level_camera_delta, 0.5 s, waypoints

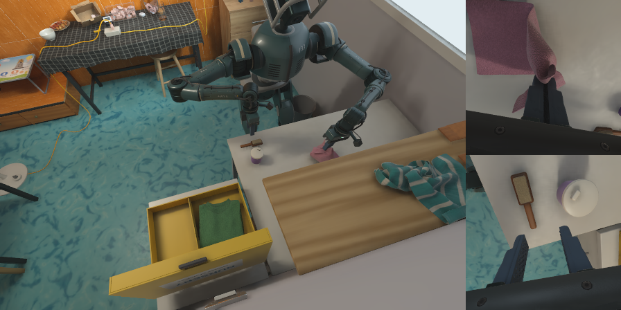R 62 809 610, 4 99 -13, 26 -14 -95, 41. L 422 861 534, -18 98 -8, -92 -20 -34, 3. Base. Camera 1730, -2 86 50, 100 3 0

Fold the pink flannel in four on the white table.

R500500500500500500500 L539521515493500520498 B500500500
